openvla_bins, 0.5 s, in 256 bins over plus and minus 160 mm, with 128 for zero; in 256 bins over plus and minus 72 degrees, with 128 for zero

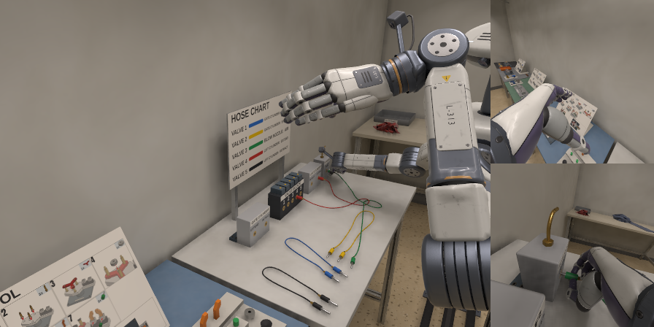R 438 51 1838, -22 63 74, 62 -49 61, 0, tips 15 36 105, 18 58 107, 7 45 63, -10 43 56, -22 42 51. L 120 -99 663, -51 42 75, 83 3 55, 96, tips 15 12 123, 21 -106 124, 4 -106 125, -13 -107 122, -28 -104 102. Base. Camera 773, -1 -93 -37

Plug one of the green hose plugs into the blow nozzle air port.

120 126 133 128 128 128 0 128 128 128 128 128 127 128 128 128 128 128 128 128 128 128 128 128 128 128 128 128 255 128 128 128 128 128 128 128 128 128 128 128 128 128 128 128 128 128 128
